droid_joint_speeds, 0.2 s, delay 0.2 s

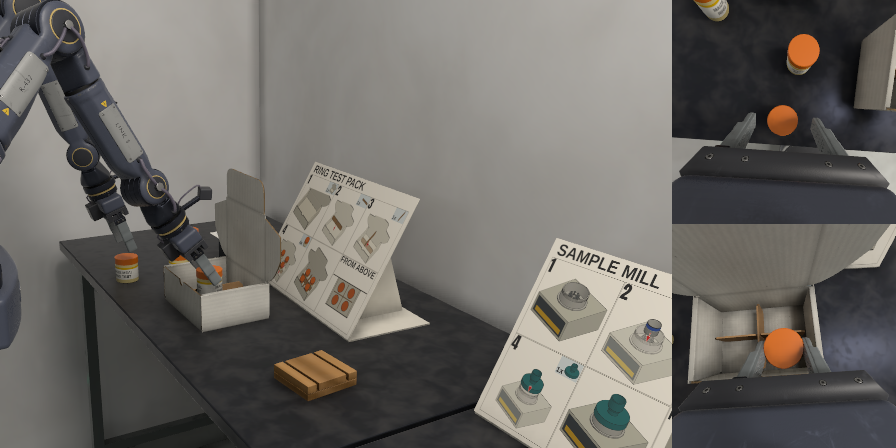R joints -49 64 -37 107 9 -5 21, 531 -49 96, 54 -1 -84, -1 -100 0, 51. L joints -8 40 -25 120 -35 0 23, 458 260 95, 34 -1 -94, 0 -100 1, 80. Torso joints 572. Base. Camera -20 -1374 587, 52 81 -26, 84 -54 2

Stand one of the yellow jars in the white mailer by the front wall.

[0.08, 0.16, 0.06, -0.05, 0.02, -0.12, 0.02, 0.59, 0.01, 0.29, -0.09, -0.04, 0.08, -0.26, -0.01, 0.28, 0.000, 0.000, 0.000, 0.00]
